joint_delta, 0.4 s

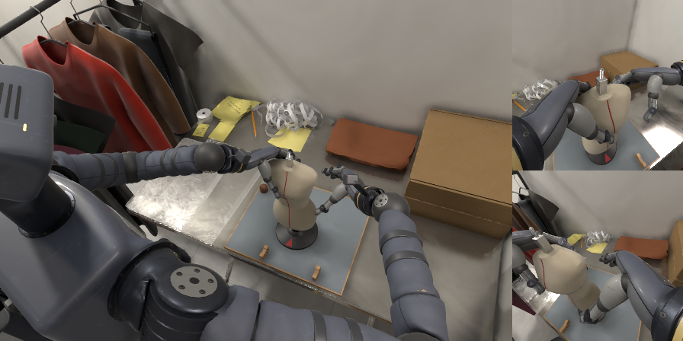R joints 51 62 -68 96 122 -36 -1, 518 -176 259, -26 71 -66, 94 35 1, 96, tips 15 -18 119, 21 110 122, 4 113 122, -13 113 118, -28 111 98. L joints 40 18 -61 116 12 -72 86, 489 -91 288, 11 -59 -80, -99 -2 -12, 88, tips 16 7 124, 21 -98 125, 4 -95 125, -12 -90 121, -28 -104 102. Torso joints 793. Base. Camera 44 -444 1005, 45 47 -76, 59 -79 -14

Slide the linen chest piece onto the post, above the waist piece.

R500500500500500500500500t500500500i500504498m500501500r500500500l500500500 L499500499499501499500508t499512495i500488496m500484498r500482498l500490492 B500500500
